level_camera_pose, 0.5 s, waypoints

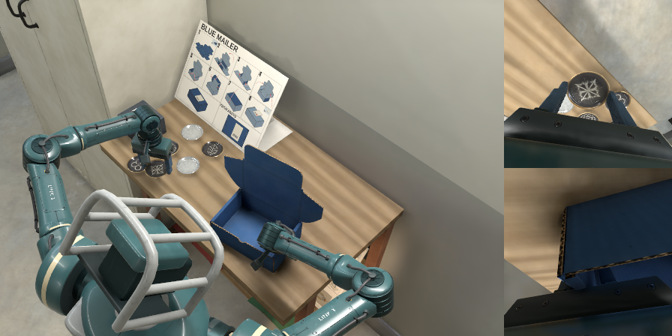R 104 1317 817, 26 88 41, -83 -1 56, 30. L -292 1256 1066, 1 100 1, -96 0 28, 71. Base. Camera 1340, 0 76 65, 100 0 0
R526829454526588541417499556030 L427814516501600501404500528071 B500500500

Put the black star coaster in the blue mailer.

R525814453521592532418499557030 L449808502500600501407500537060
